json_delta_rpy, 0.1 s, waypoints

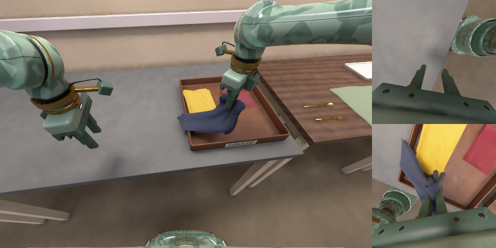R 511 -143 167, 0 1 -100, 73 -68 0, 11. L 385 247 163, 0 0 -100, -98 -22 0, 40. Base. Head 0 52. Camera 176 1 485, 62 0 -79, 0 -100 0

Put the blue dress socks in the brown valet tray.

{"right": {"position": {"x": -3.4, "y": -42.0, "z": -5.5}, "rotation": {"roll": 0.0, "pitch": 0.0, "yaw": 15.0}, "grip": 0.06}, "left": {"position": {"x": -0.1, "y": -1.5, "z": 0.1}, "rotation": {"roll": 0.2, "pitch": 0.0, "yaw": 0.0}}, "base": {"forward": -0.2, "left": -0.4, "turn_left": 0.0}, "head": {"pan": 0.1, "tilt": 0.1}}
